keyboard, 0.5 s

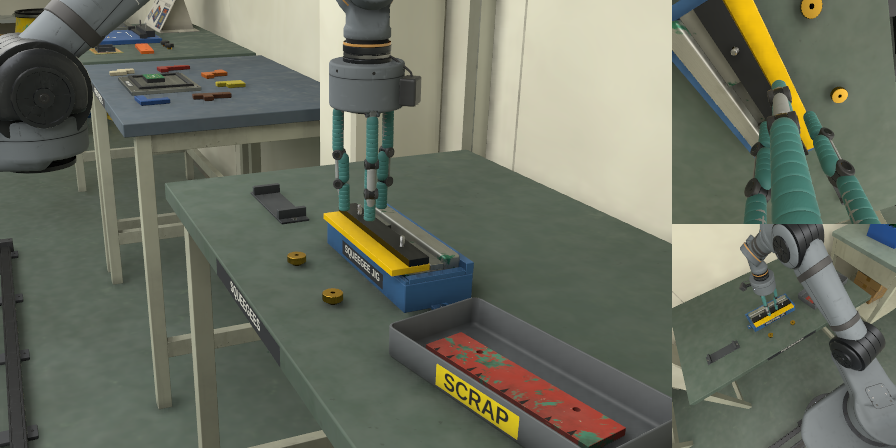R 42 361 1066, 0 100 0, -77 1 -64, 46. Base. Camera 467, 0 35 94, 100 0 0

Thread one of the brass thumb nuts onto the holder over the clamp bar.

> a39 f27 s88 q56
